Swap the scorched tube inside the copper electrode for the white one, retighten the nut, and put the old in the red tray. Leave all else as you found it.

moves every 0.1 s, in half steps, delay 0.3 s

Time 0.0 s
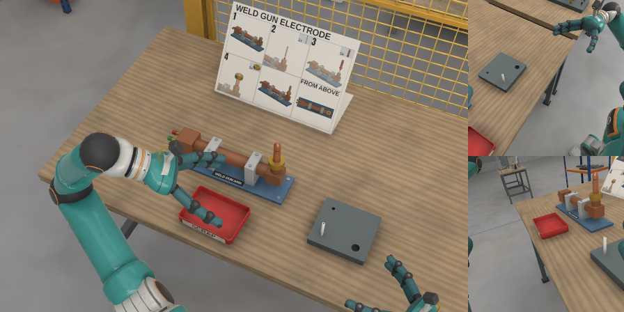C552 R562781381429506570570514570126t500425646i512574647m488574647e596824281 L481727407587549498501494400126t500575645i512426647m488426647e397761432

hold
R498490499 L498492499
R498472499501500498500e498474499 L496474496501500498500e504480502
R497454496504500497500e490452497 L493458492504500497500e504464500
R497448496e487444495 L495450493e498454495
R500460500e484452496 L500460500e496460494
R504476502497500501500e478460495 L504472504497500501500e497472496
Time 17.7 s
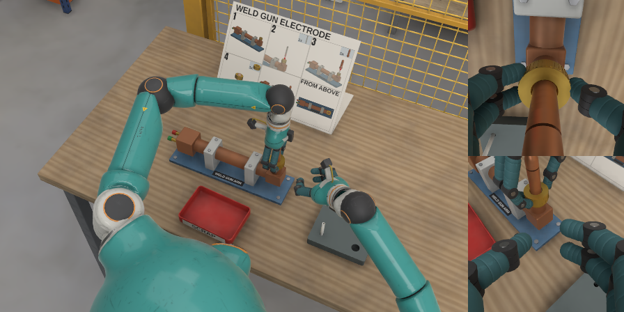C552 R535787455467557575591500540024t500479646i512520647m488520647e588790354 L517807486500600500525500597034t500526644i512475646m488474646e443748490

L504498497500392500500
L504498497500398500500
L503498499500436500500
hold
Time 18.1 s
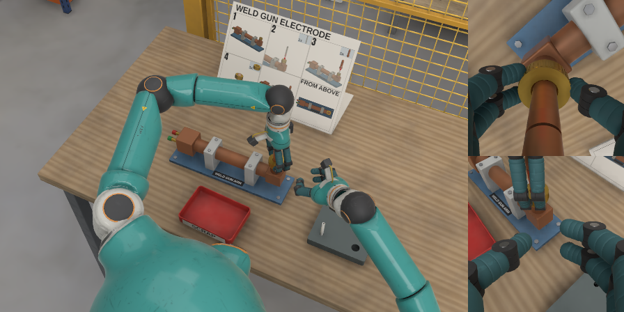C552 R535787455467557575591500540024t500479646i512520647m488520647e588790354 L517807486500600500455500589034t500526644i512475646m488474646e442746490

hold
hold
Lt500486496i500510498m500511498
Lt500501500i500501500m500501500
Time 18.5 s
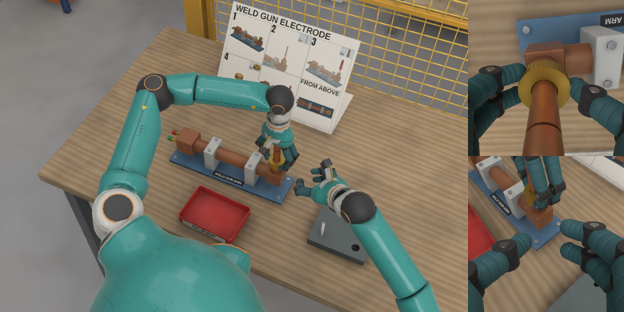C552 R535787455467557575591500540024t500479646i512520647m488520647e588790354 L517807486500600500418500557034t500526644i512475646m488474646e443745490

L503498499500504500500t500502500i500499500m500499500
L502500501500510500500t500502500i500497500m500497500
L502500501500532500500t500501500
L500500500501556498500
L500500500501582498500
L500500500500600500500
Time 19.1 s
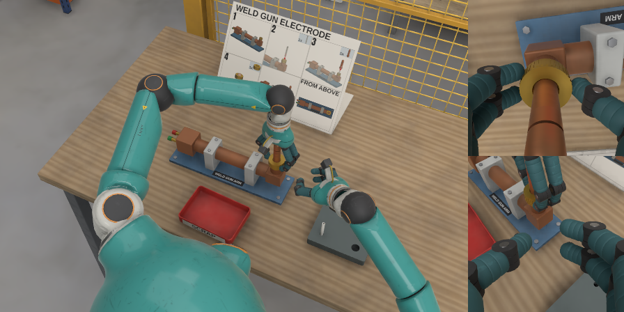C552 R535787455467557575591500540024t500479646i512520647m488520647e588790354 L517807486500600500422500562040t500530645i512473646m488472646e443745490

L502500501500608500500
L502500501500610500500
L501500498500608500500e500502500
L501500498500608500500t500499499
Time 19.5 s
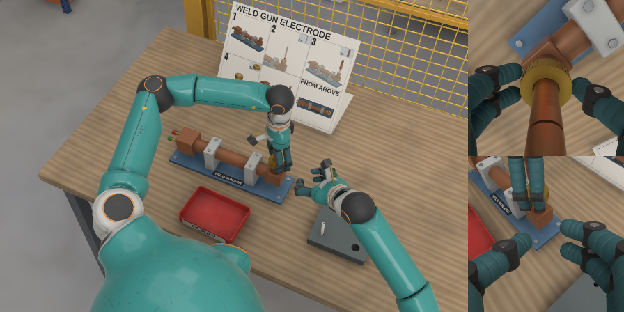C552 R535787455467557575591500540024t500479646i512520647m488520647e588790354 L517806486500600500476500597042t500530645i512472646m488471646e442747490

L500500500501608498500
L500502500501610498500
L500500500500610500500
L501498498500608500500
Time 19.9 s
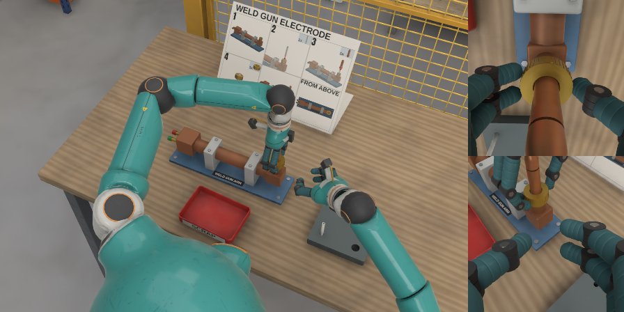C552 R535787455467557575591500540024t500479646i512520647m488520647e588790354 L517806486500600500556500583042t500530645i512472646m488471646e443748490

L500500500500608500500
L500500500500610500500e499500502
L500500500500610500500
L498500499498608499500
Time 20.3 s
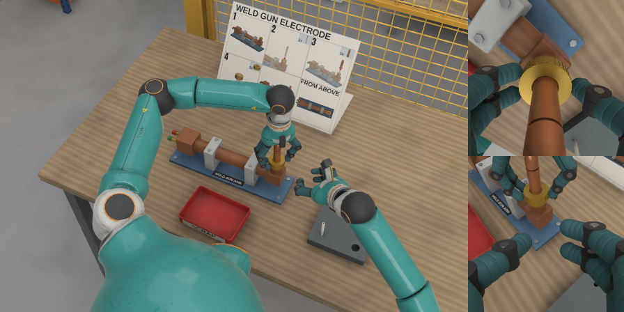C552 R535787454467557575591500540024t500479646i512520647m488520647e588790354 L517806486500600500600500504041t500530644i512472646m488471646e443750491

L499498497499608497500t500500501
L498500499501608498500
L500500500500610500500
L500500500500610500500
